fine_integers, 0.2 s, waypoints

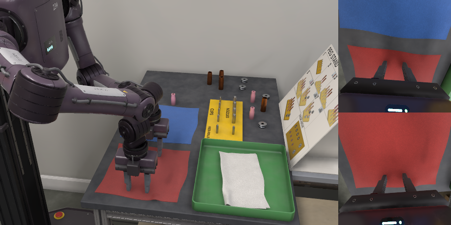R 420 -202 843, 0 0 -100, 100 0 0, 43. L 424 -27 843, 0 -1 -100, 100 -1 0, 43. Base. Camera 654 -1038 1604, -14 85 -51, 99 16 -1
42030,-20180,84341,-22249,-22173,-11,4336,42412,-2675,84337,22267,22083,-28,4280,0,0,0

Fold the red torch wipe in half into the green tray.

42071,-20181,84060,-22240,-22165,4,3729,42411,-2593,84070,22181,22194,-23,3685,3,2,3
